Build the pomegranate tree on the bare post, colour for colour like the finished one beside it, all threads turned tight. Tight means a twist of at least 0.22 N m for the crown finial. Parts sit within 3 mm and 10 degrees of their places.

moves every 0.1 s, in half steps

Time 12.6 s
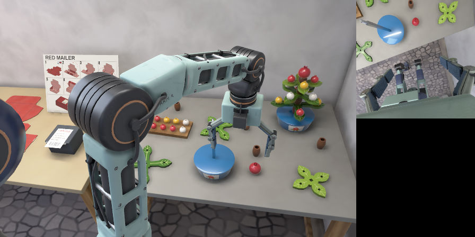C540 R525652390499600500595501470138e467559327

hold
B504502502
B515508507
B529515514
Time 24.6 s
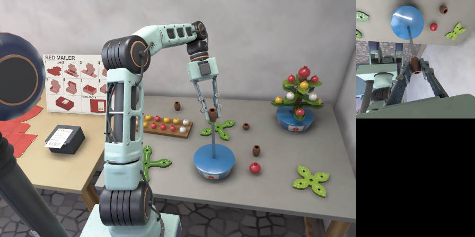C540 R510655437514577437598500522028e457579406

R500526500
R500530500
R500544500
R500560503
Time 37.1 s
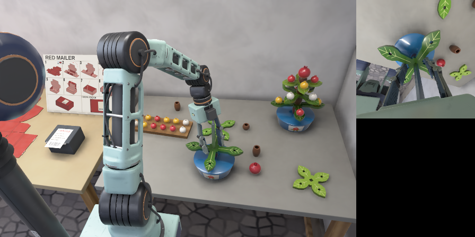C540 R509693436514596477587499549057e459571395

hold
hold
R500504503502500499515
hold
hold
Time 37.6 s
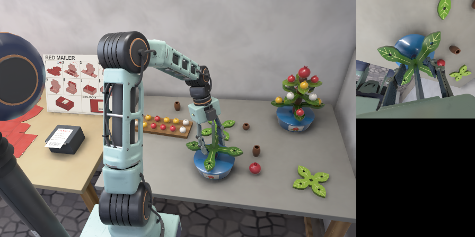C540 R509693436515596478587498549072e459571395

hold
R498488501
R497468505
R491456511
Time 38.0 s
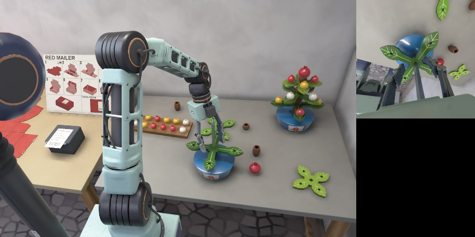C540 R509689437515596478587498549072e458570393

R484456522
R470468539503500503500
R452484563507500505500
R438498578508502506500
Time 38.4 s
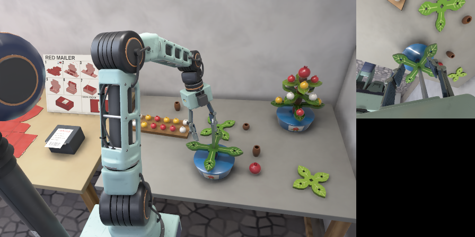C540 R503683445513597481587498549072e456569393

R432508586509502508500
R433514587511500506500
R433516587512500508500
R433520587512502508466
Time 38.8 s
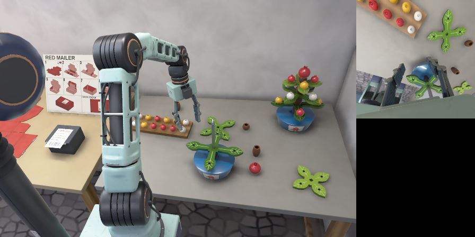C540 R486686466507599488588499548072e454574400

R434524586514502507500
R434532586514500507500
R435540583512500508500
R448548569511500506500
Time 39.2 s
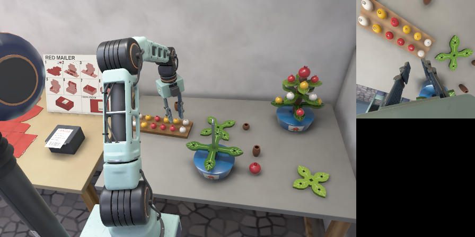C540 R474693482503600495588500547038e452581409

R463552548510500505500
R480546528
R494530511504500502500
R498516501
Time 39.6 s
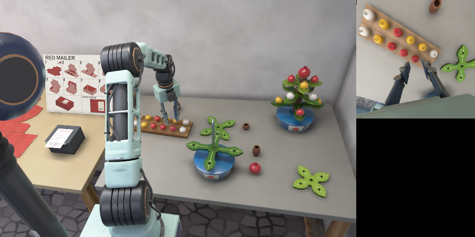C540 R468702489500600500588500547038e451587415

hold
hold
hold
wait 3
R498518501e494508508
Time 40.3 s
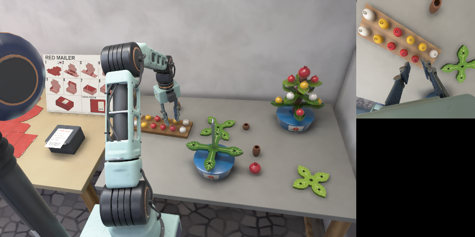C540 R468703489500600500588500547038e451587415

R498536501e495516515
R498546501e497522518
R498544501
R498536501
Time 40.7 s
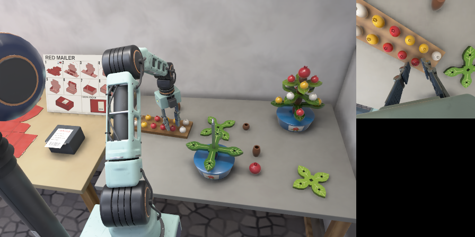C540 R468711489500600500588500547038e451591418

R498522501
R500510500
hold
hold
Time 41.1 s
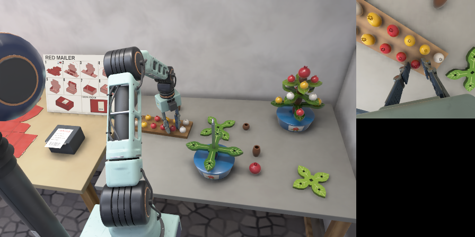C540 R468714489500600500588500547038e451592420

R500498500500500500482
hold
hold
hold
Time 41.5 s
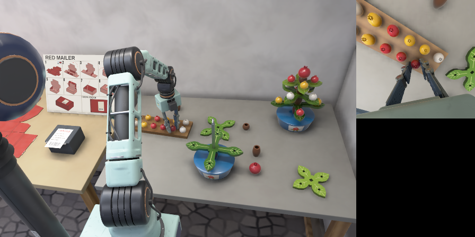C540 R468714489500600500588500547028e451592419

hold
R500500500500500500492
R500498500
R500484500
R502464499
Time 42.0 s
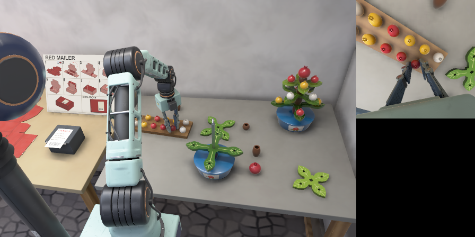C540 R468713489500600500588500547027e451591419

R502438493
R501418483500502500500
R504416459500506500500
R507424435498508501500
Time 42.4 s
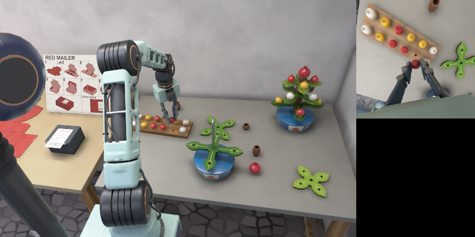C540 R468697485500600501589499545027e450582410

R510442414498508501500
R511460403497510500500
R514474398497510500500
R520480395497510500500
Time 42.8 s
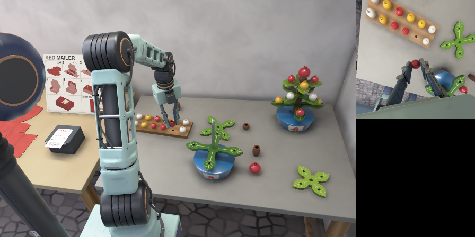C540 R470688468500600501592499540027e451569393

R530482397498510501500
R537482402498508501500
R548482406497508500500
R559482409497510500500
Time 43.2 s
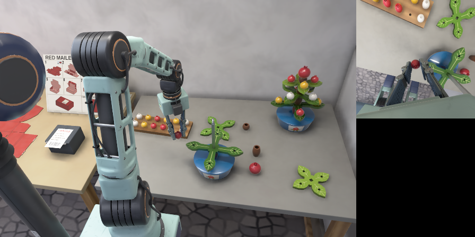C540 R479683444500600501595500533027e453562375

R565482417497510500500
R574482420499510498500
R576486426499510498500
R574490430497508500500
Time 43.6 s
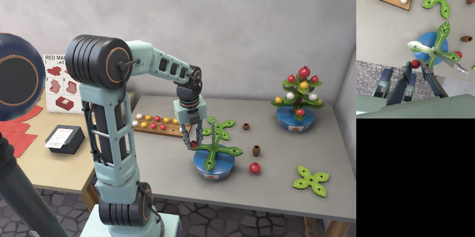C540 R494679426500600501597500525027e455559364

R564500442497506500500
R549510455499504498500
R529516475
R511516491
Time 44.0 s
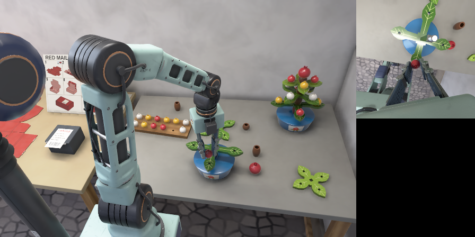C540 R505681416500600500597500522027e457559362

R502510499
hold
hold
hold
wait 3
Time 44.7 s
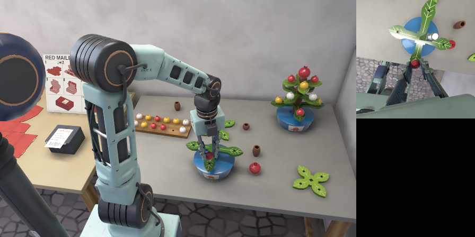C540 R505682416500600500597500522027e457559363

R500516500
R498530501
R498534501
R499528498
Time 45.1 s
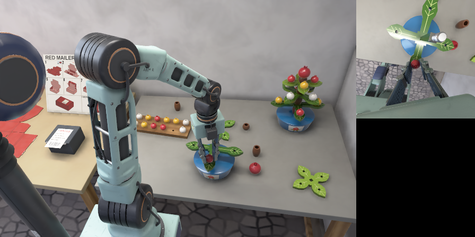C540 R505687416500600500597500522027e458560367

R500522497
R503516500
R503510500
hold
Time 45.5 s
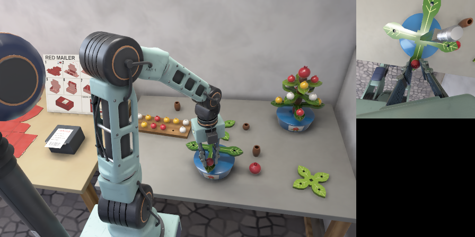C540 R505691416500600500597500522027e459561369

R500500500
hold
hold
R500500500500500500510
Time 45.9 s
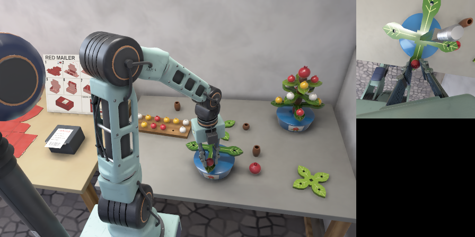C540 R505691416500600500597500522027e459561369

hold
hold
hold
R500488500
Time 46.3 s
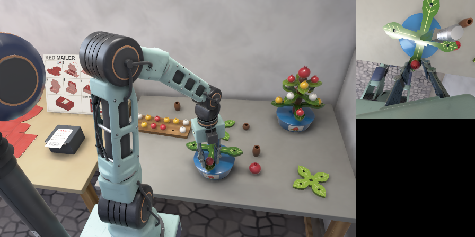C540 R505691416500600500597500522037e459561369

R500466500
R494446505
R481436514500498500500
R458444534500496500500
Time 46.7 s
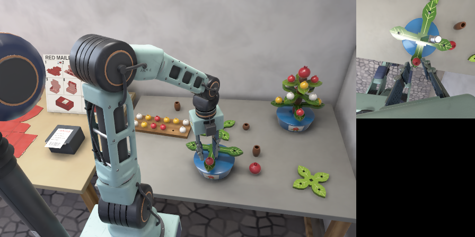C540 R503680417500600500597500523037e457559362

R435462554500494500500
R421484568498492501500
R420504575498492501500
R421520579501490502500
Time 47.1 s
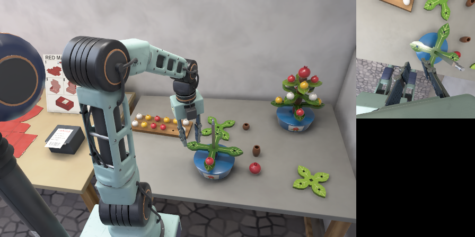C540 R490675429500600500596500527037e454559364

R425530581501490502500
R429536583501490502500e482518574
R433540587501490502500
R441538591501492502500
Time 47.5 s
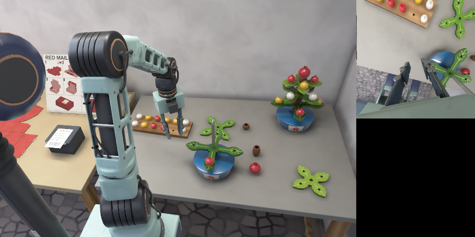C540 R474682446500600499594500534037e451563379

R449538594501492502500
R456536599503490500500
R464532602503490500500
R468530607503490500500
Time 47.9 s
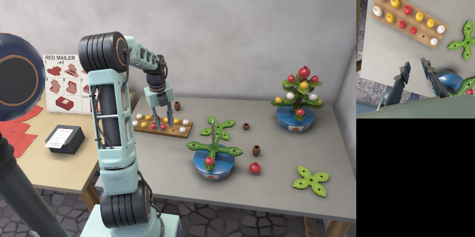C540 R463690467500600499591500541037e448572398

R475532606503492500500
R479536595503494500500
R486540573503494500500
R492536549
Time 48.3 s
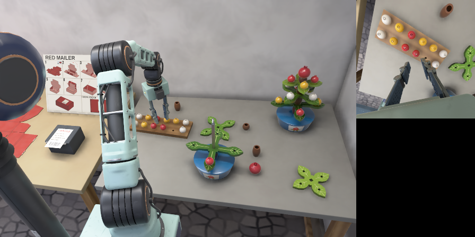C540 R457699490500600499589500547037e446585414

R500526524
R502516506
hold
R500500500500500500500
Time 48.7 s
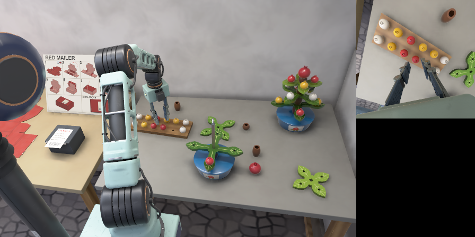C540 R456703492500600500588500547037e446588416

hold
hold
hold
hold
R500516500
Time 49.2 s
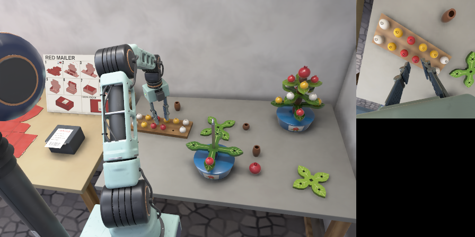C540 R456703493500600500588500547037e446589417

R500534500
R500546500
R500546500
R500536500
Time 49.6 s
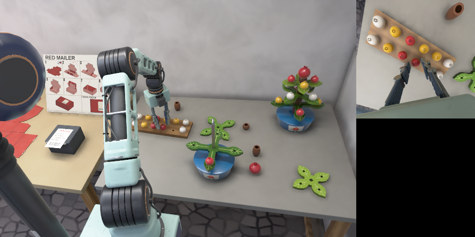C540 R456711493500600500588500547037e446592420

R502522499
hold
R500502500
hold
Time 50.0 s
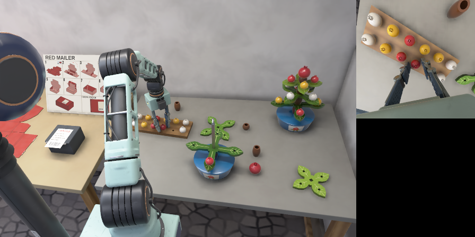C540 R456714493500600500588500547037e447593421

R500500500500500500483
hold
hold
hold
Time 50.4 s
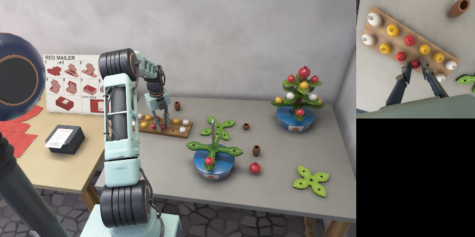C540 R456714493500600500588500547028e447593421

hold
hold
R500492500
R500476500
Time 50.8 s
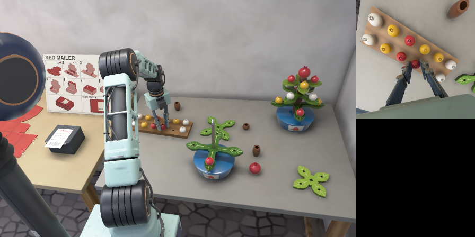C540 R456714493500600500588500547027e447593420

R505462496
R512452492
R528450481
R552448465
